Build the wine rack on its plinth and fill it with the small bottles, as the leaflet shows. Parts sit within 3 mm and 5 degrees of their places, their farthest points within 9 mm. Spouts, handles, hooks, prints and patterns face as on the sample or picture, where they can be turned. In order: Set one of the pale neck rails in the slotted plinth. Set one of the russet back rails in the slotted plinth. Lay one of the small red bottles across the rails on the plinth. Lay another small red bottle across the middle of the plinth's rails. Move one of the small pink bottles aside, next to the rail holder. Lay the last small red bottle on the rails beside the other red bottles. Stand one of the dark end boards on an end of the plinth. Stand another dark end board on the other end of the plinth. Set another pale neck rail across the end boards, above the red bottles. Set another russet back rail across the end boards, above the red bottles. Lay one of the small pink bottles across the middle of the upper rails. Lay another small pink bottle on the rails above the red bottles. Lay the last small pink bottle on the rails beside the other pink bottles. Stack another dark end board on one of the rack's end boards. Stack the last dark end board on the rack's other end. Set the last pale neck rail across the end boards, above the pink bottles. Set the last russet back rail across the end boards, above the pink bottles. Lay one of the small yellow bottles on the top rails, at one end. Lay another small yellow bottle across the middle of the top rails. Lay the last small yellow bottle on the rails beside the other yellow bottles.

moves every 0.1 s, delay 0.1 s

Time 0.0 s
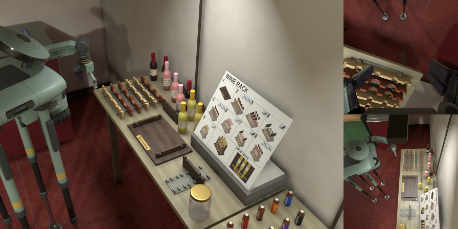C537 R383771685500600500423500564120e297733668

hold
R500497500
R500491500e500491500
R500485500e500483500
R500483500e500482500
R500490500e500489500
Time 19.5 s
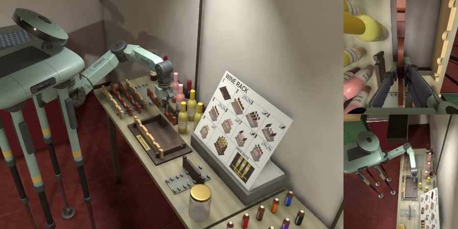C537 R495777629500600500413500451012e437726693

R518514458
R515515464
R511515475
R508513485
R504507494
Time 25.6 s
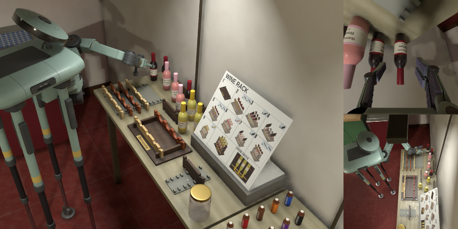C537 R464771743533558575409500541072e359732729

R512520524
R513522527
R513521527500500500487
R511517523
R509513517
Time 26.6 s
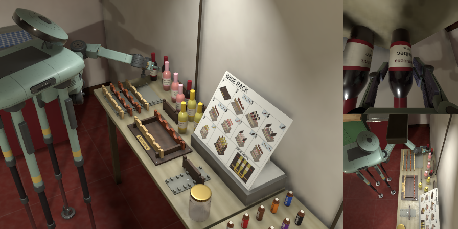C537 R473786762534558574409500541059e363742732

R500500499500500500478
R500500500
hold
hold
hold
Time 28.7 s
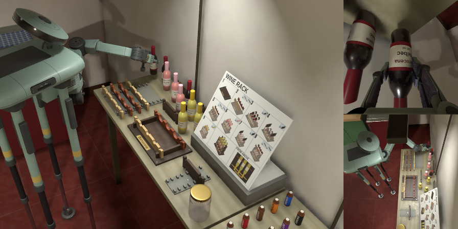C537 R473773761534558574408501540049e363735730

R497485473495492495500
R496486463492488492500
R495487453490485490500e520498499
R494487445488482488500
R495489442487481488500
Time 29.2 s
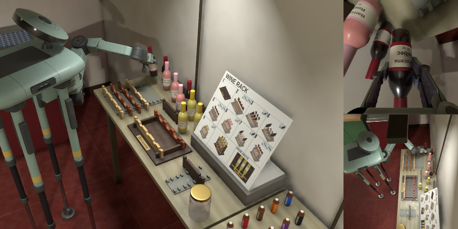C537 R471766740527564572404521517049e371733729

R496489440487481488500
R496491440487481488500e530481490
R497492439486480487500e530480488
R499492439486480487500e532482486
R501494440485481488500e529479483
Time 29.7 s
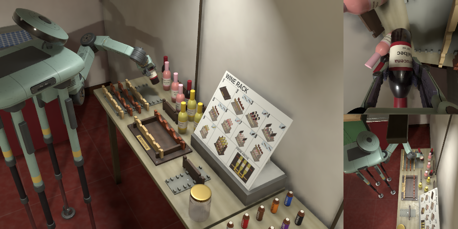C537 R470762708519575563412542477049e387725725

R503495439485481488500e530481482
R504495439485481488500e532490484
R506496439484481488500e533495484
R507496438484481488500
R508496438484482488500
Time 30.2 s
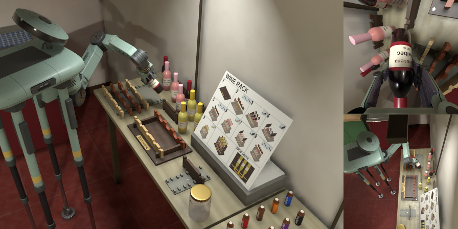C537 R473761676518586547438548437049e404719716

R508496439485482487500e531497481
R508495439485482487500e533501480
R508495440485483487500
R508496439486482487500
R508497441487482487500
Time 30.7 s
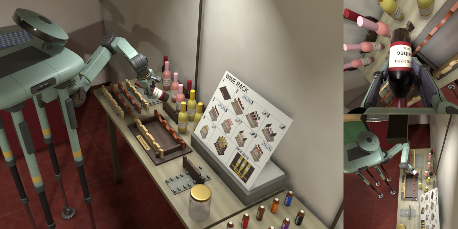C537 R479759644527591532474539411049e420716704

R511500440487481486500e532503470
R513504441487481485500e536510468
R516510446489481486500e530504465
R519515448489479486500e530505461
R522520451489479486500e529510461
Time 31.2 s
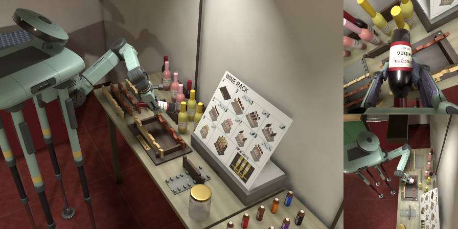C537 R487763615540588526517521404049e438718685

R524524455490480487500
R523527460492482488500
R520526468493485489500
R514525479495490492500
R508524488497494495500
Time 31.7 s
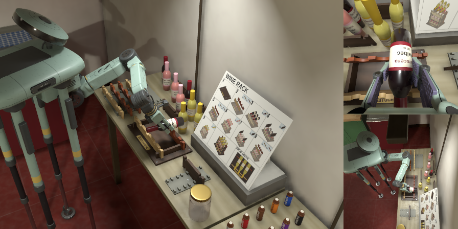C537 R499778596548583528548502412049e449723667

R503523496
R500522499
R500518501
R499514501
R499509500
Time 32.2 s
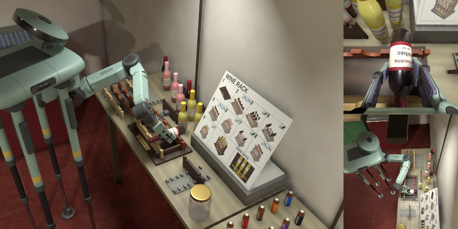C537 R499789595549582528550500413049e452729666

R499507500
R500503500
hold
hold
R500500500500500500510
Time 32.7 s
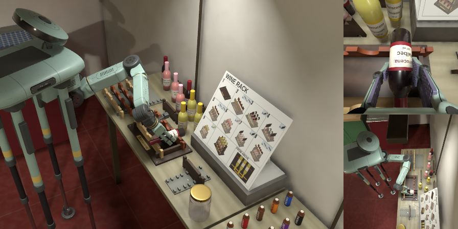C537 R499791595549582528550500413049e452730666

R500498500
R498492499
R497484498
R495475498
R495471498500500500514
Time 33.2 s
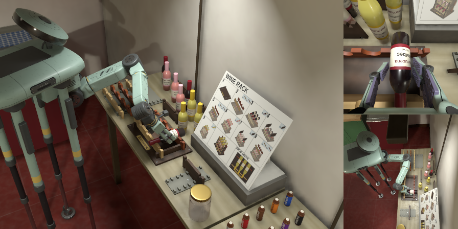C537 R498785594550582528549500413059e451726665

R494472501499499500500
R494478506498498500500
R494484518495495500500
R492489530491492501500
R491490542488489501500
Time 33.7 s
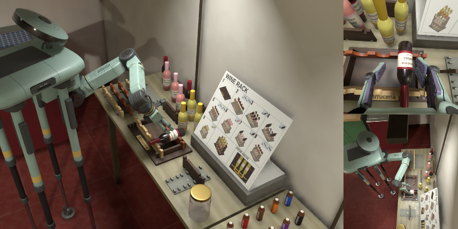C537 R495774601548584525555493417073e446722674

R489491550486488501500e477510557
R488491555484487501500
R488492558483485501500
R488492559483485501500
R488493558483486502500
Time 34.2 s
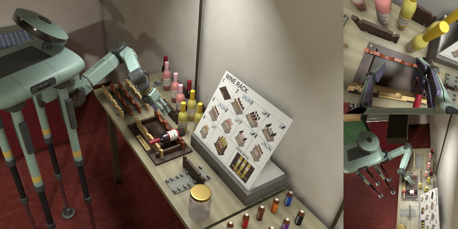C537 R488769630543590510573471438073e428730706

R488493559483486502500e453531550
R489493559483486502500e453534543
R489493558483486502500e452534536
R489493557483486502500e452532529
R489493558483486503500e453532524
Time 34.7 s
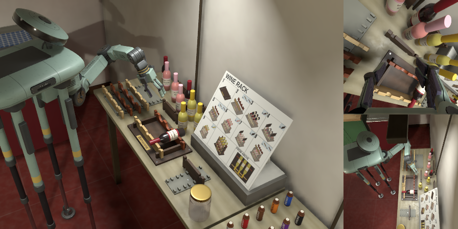C537 R480765661541591491586458471073e401747728

R490493559484487503500e459530517
R490494557485488503500
R488493558486488503500
R485492557487487504500
R482492556488487504500
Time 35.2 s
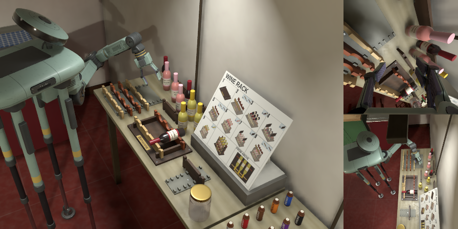C537 R473761692541588475591459504073e380760734

R484495556488486503500
R487496559486485504500e480511501
R494498559485484504500e488508501
R500501557486484504500e486492501
R505503559485483505500e493489501
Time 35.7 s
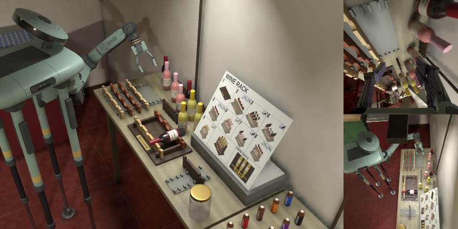C537 R467759723544582463587470538073e369764734

R508502560485483505500e504491500
R513508558485483504500
R517509555486483504500
R518509550487484504500
R518510541489486503500
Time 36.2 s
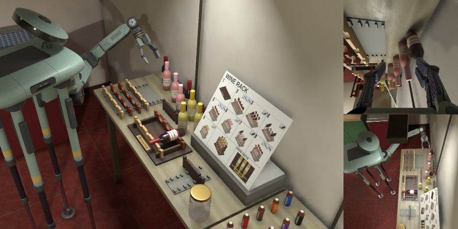C537 R472762753551574455572492568073e376759734

R516511528492489502500
R514510517495492502500
R509506507498496501500
hold
hold
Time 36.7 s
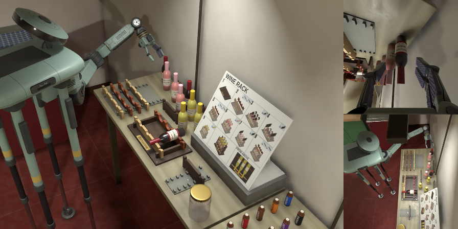C537 R478766762554571454564500577073e383758733

hold
R506506496
R511513491
R516520487
R519524484500499500500
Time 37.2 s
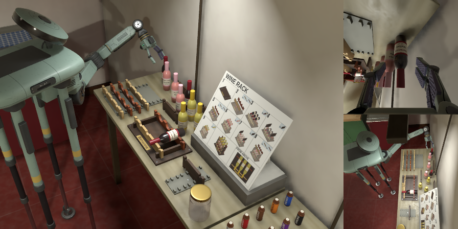C537 R482771759554571455564500577073e384761733

R520526482
R519526483500500500487
R517522486
R514517488
R510512491
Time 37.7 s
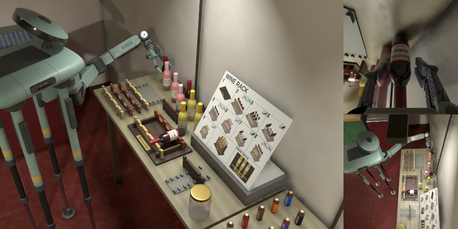C537 R491783751554571455564500577063e386769733

R506509494
R503505498
hold
hold
R500499500500500500478
hold
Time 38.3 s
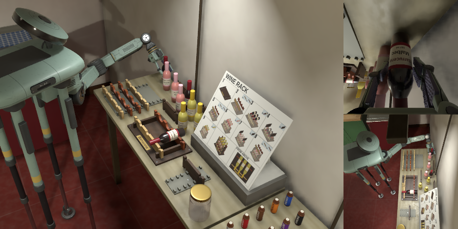C537 R493786749554571455564500577060e386771732

hold
hold
hold
hold
R500499500
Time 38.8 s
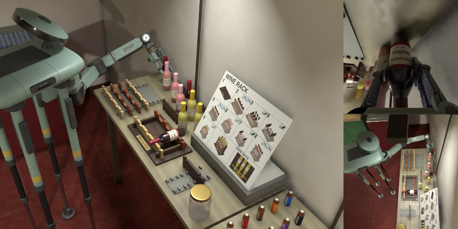C537 R493786749554571455564500577049e387770732

R500494500
R500488500
R500479500
R499474500
R499474500
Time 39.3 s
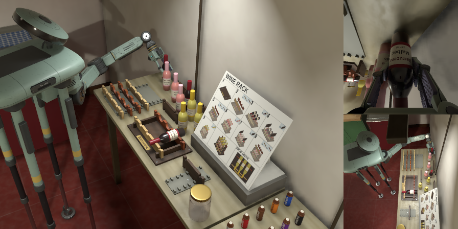C537 R493780749554571455564500577049e388766732

R499479500
R499487500
R500494500
hold
hold
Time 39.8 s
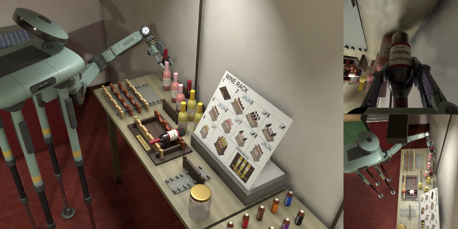C537 R493774749554571455564500577049e389763732

R494492499502500500500
R486486498504501500500e490496503
R474484493509504501500e479497504
R466487486513507503500
R464488473517511503500
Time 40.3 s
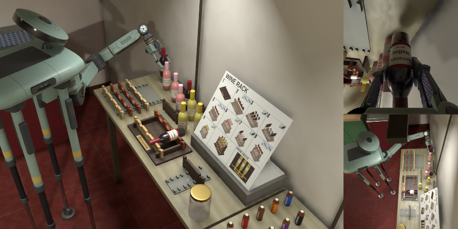C537 R486769747552576460566494575049e380761734

R466492462519514502500
R475495452519517500500
R482496447519519500500
R488496441519519499500
R493497441519518498500e504490499
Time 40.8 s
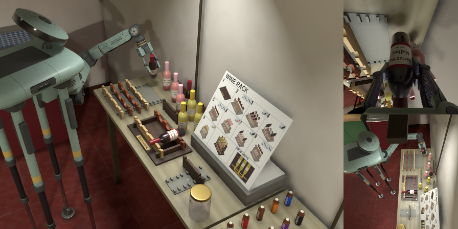C537 R473766723541588477584473547049e369757734

R496498439519519498500
R498498439520519498500
R500497440520517498500
R502498441521516498500
R506501441522515499500e539466489
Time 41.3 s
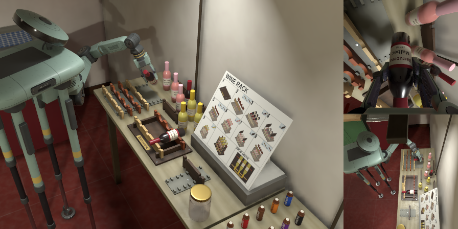C537 R472766691539592498592461505049e378745732

R508503441522515499500
R510504443520516500500
R511505442520518500500
R512505441519519500500
R512506441519520500500e559482461
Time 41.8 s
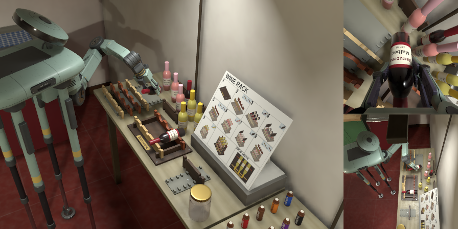C537 R478770660542588522587468462049e406726719

R512506443518519500500e560495459
R512507442517519499500e553491453
R511507441517520498500e545486448
R510507443517520498500e544500449
R510509450515518498500e538507453
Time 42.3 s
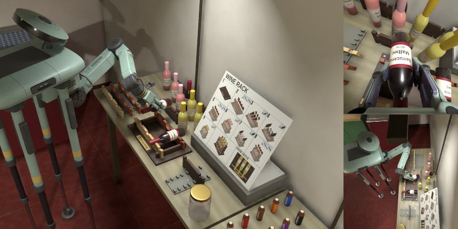C537 R486774629553578533566487426049e435722693

R509511459512514498500
R506511471508510498500
R502514482505506499500
R501518493502503499500
R500521498
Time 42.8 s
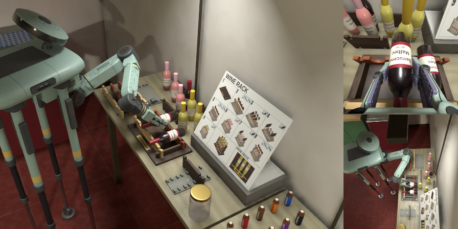C537 R489782612561571535550500413049e445724679

R500519500
R499515500500500500500
R499510500
R499507500
R500503500
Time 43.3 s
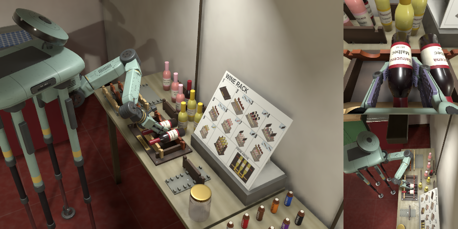C537 R490791612562571535549500413049e447728679

hold
hold
R500500500500500500510
R500499500
R498492499
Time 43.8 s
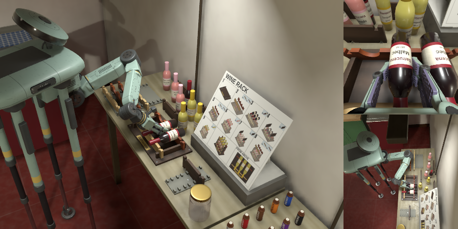C537 R490791612562570535550499413053e447728678

R496484498
R494475497
R493470497500500500513
R493468499
R495470504
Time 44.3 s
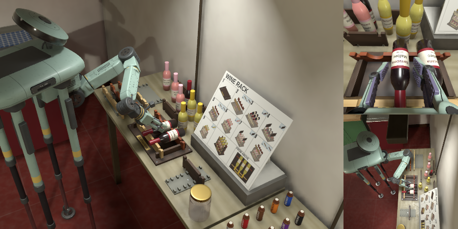C537 R487780611562570535549499413066e444722679

R498475517500499498500
R502480532500498497500
R506486545501497496500
R510490552502497495500
R513494556503496494500
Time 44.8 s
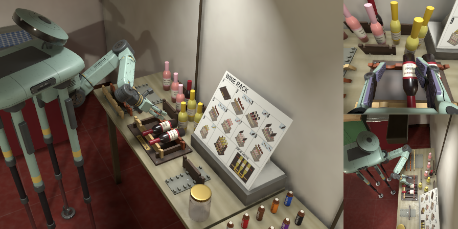C537 R487769626564567537552498415072e432719694

R515497557505495494500e473506536
R516500549505496496500e484518529
R517503542505497497500e489521524
R515506529504498497500e493514515
R512507519
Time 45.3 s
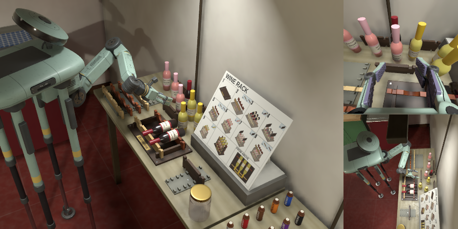C537 R495768652566559546557500418072e422726709

R507504508
hold
R500500500
hold
R501501500
R506505503
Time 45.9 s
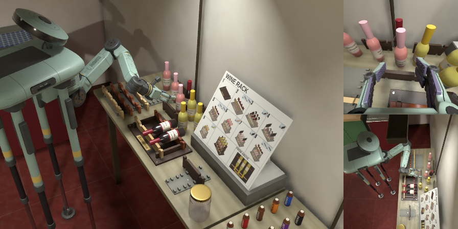C537 R497770656567558547557500418072e421727710

R512510507
R518516512500499500500
R523520516
R525522517
R525521517500500500487
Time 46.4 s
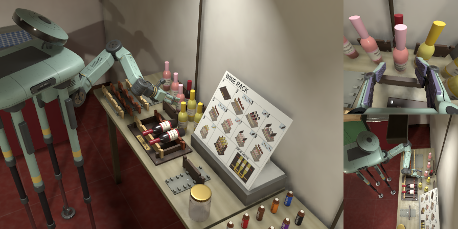C537 R506777661566558548558500419072e423732711

R521518515
R516513511
R511509508
R508506505
R504504503
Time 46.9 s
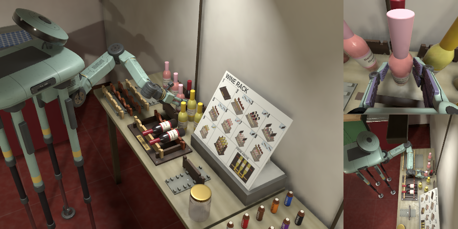C537 R515785668566558548558500419059e424736712

R501501501
hold
R500500500500500500478
hold
R500500500
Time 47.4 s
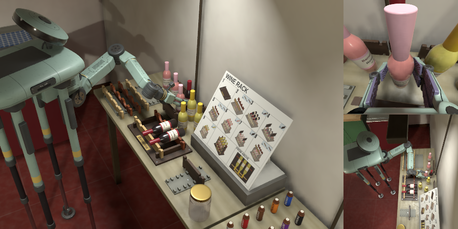C537 R516786668566558548558500419054e424737712

hold
hold
hold
hold
hold
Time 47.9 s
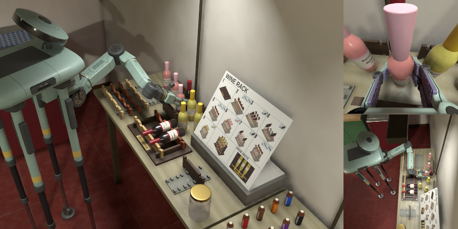C537 R516786668566558548558500419049e424737712

R500499500
R500494500
R500487500
R500478499
R499474499
R499474499501500499500
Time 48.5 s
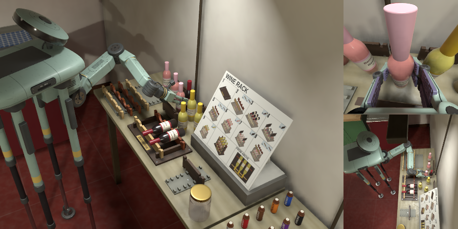C537 R516780668566558548558500419049e423734712

R499479500
R500488500
R500495500
hold
hold
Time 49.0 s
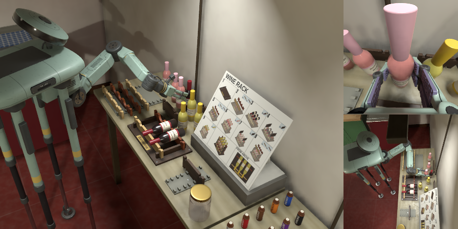C537 R516774668566557548558501419049e422731712

R497490500
R494481501e495498503
R485473505499499501500e491504509
R474472510499498502500
R463473517499497503500
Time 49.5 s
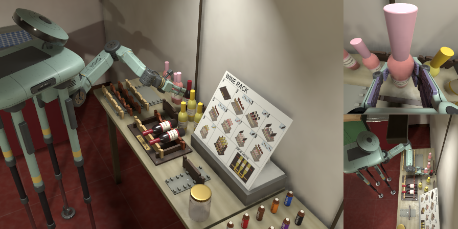C537 R509764670565559548559501419049e417731715

R455475523499497504500
R452481529499496504500
R453487535499495503500
R458493541500494503500e449497518
R463497548501494502500e446502517
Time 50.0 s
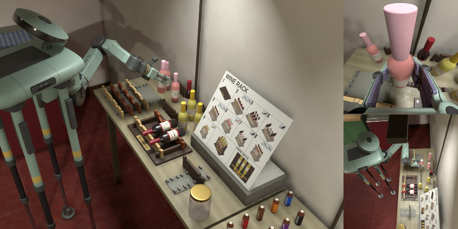C537 R486756686558564551565503424049e394729725

R472502554501494501500e448510516
R482506556501494500500
R489508557502493499500
R493509559502494498500
R494510559502496497500
